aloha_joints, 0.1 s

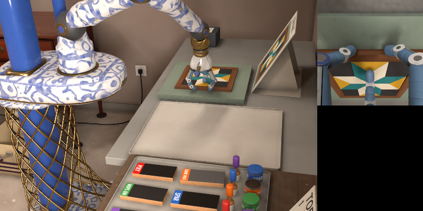R joints 16 60 48 102 -52 39 -93, 505 195 843, 0 18 -98, -86 50 9, 57, tips 0 -37 147, 32 18 147, -32 18 147. Torso joints 586. Base. Camera 808 -1369 1594, -27 84 -46, 96 27 -7
[0.282, 1.047, 0.834, 1.777, -0.912, 0.676, -1.629, 0.40, 0.000, -0.037, 0.147, 0.032, 0.018, 0.147, -0.032, 0.018, 0.147, 0.586, 0.000, 0.000, 0.000]

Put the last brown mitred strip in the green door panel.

[0.291, 1.046, 0.836, 1.784, -0.912, 0.668, -1.634, 0.40, 0.000, -0.036, 0.147, 0.031, 0.018, 0.146, -0.031, 0.018, 0.147, 0.586, 0.000, 0.000, 0.000]
